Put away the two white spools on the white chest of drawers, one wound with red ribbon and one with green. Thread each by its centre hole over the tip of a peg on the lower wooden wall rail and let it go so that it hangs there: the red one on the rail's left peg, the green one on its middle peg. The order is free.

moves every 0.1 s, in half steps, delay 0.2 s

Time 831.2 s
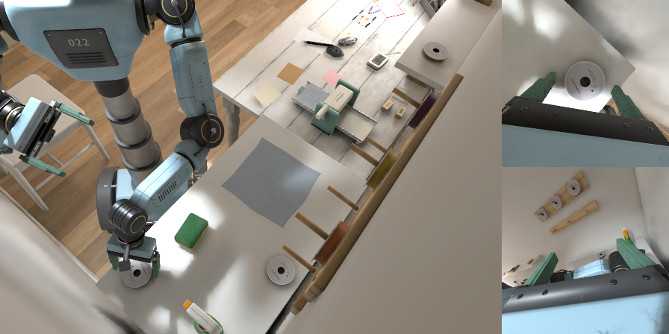C561 R418665351591508459459531414110e329722393 L434758311493593464401500517104e476708395

L498522496
L500522500
L500518500
L500514500
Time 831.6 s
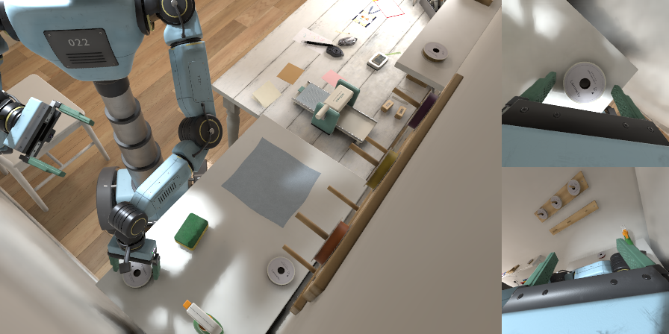C561 R418665351591508459459531414110e329722393 L433761310493593464401500517104e475708395

L500508500
hold
hold
hold
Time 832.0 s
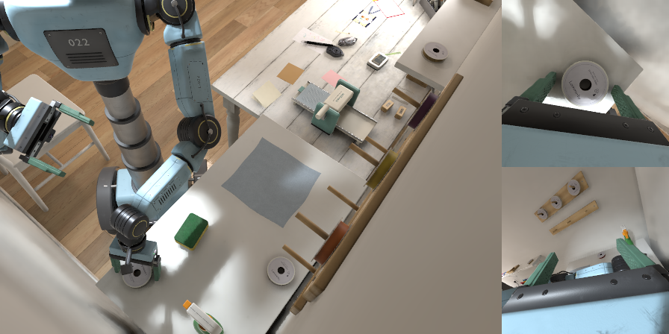C561 R418665351591508459459531414110e329722393 L433764311493593464401500517104e474709395

L501500499500500500471
hold
hold
hold
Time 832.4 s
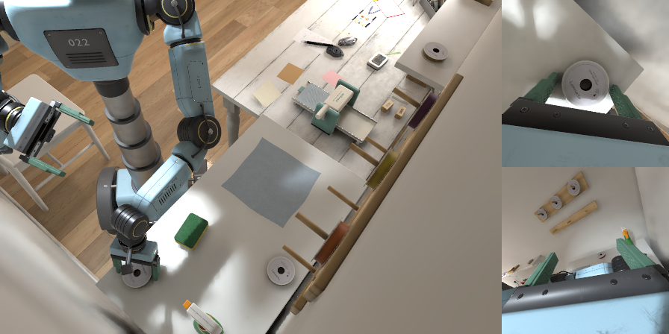C561 R418665351591508459459531414110e329722393 L434764310493593464401500517090e474709395

hold
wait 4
Le508490494
Le515482489
L501496501499502499500
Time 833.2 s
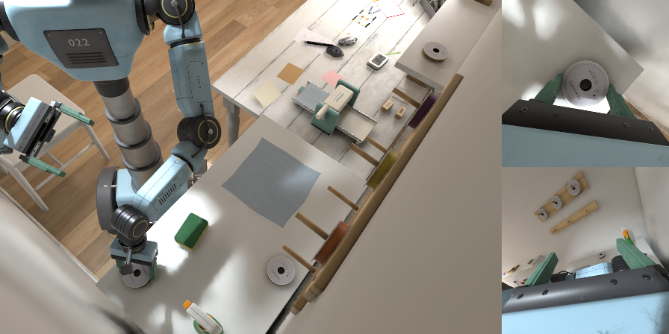C561 R418665351591508459459531414110e329722393 L433764310493593464401500517078e474709395

L500484500496508499500e521490497
L501472499492514500500
L507456498485520505500
L510442498478524510500
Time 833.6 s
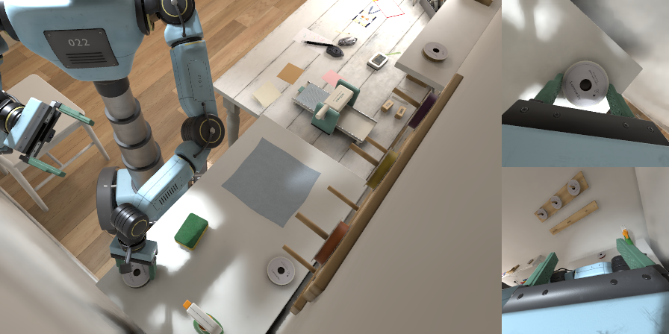C561 R418665351591508459459531414110e329722393 L433763310493592462402501520078e478706394

L514440499475524513500
L516442501474522517500
L520444502474520520500
L526446504474518523500
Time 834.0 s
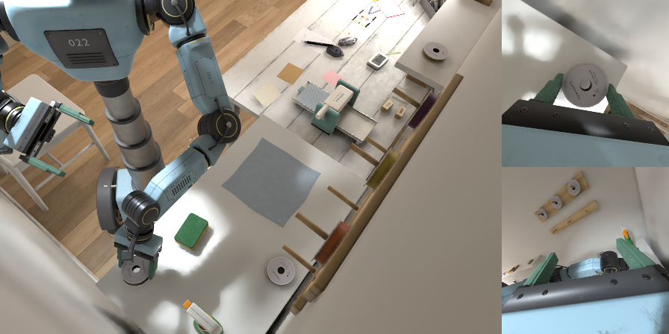C561 R418665351591508459459531414110e329722393 L436751310481585451406499535078e490705398

L532448507474516523500e555502549
L537448509473514524500e551504554
L543448512473512524500e553500558
L550448516470508524500e554494559
